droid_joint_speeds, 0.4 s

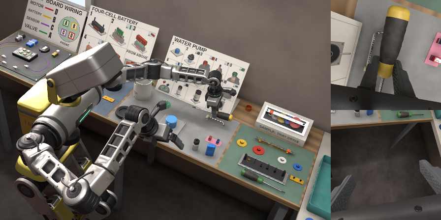R joints 102 29 -68 107 -90 83 -7, 435 -1 350, 38 44 -82, 92 -12 37, 110. L joints 54 62 -41 62 -113 84 -9, 504 548 75, 20 5 -98, 0 -100 -5, 23. Torso joints 383. Base. Camera 698 -946 1381, -21 71 -67, 92 37 11

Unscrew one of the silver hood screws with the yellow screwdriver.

[0.00, 0.00, 0.00, -0.01, 0.00, 0.00, 0.00, 0.00, 0.10, 0.04, 0.23, 0.27, 0.45, 0.41, -0.65, 1.00, -0.001, 0.000, 0.000, 0.000]
